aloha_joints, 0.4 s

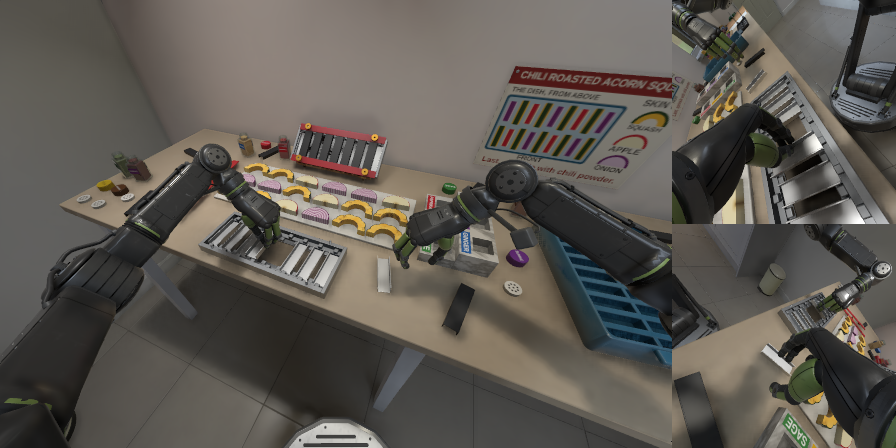R joints 65 56 -58 107 104 -77 -45, 425 -179 95, 3 -1 -100, -1 100 -1, 42, tips 14 18 124, 24 75 125, 6 75 125, -10 40 66, -22 39 59. L joints 65 29 -50 62 96 -101 -84, 525 179 45, -1 0 -100, 40 92 -1, 0, tips 15 -41 124, 24 -53 125, 7 -53 125, -10 -42 56, -22 -41 51. Torso joints 420. Base. Head 0 44. Camera 106 0 513, 72 0 -70, 0 -100 0
[1.141, 0.511, -0.872, 1.081, 1.672, -1.755, -1.466, 0.00, 0.015, -0.041, 0.124, 0.024, -0.053, 0.125, 0.007, -0.053, 0.125, -0.010, -0.042, 0.056, -0.022, -0.041, 0.051, 1.128, 0.971, -1.011, 1.861, 1.811, -1.338, -0.794, 0.44, 0.014, 0.018, 0.124, 0.024, 0.075, 0.125, 0.006, 0.075, 0.125, -0.010, 0.040, 0.066, -0.022, 0.039, 0.059, 0.420, 0.000, 0.000, 0.000, -0.001, 0.767]

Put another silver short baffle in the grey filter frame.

[1.171, 0.450, -0.916, 0.984, 1.637, -1.791, -1.470, 0.00, 0.017, -0.055, 0.119, 0.022, -0.046, 0.122, 0.006, -0.046, 0.122, -0.011, -0.042, 0.056, -0.021, -0.042, 0.052, 1.129, 0.970, -1.011, 1.861, 1.811, -1.338, -0.793, 0.44, 0.015, 0.018, 0.124, 0.024, 0.075, 0.125, 0.006, 0.076, 0.125, -0.010, 0.040, 0.065, -0.021, 0.039, 0.058, 0.420, 0.000, 0.000, 0.000, 0.000, 0.767]
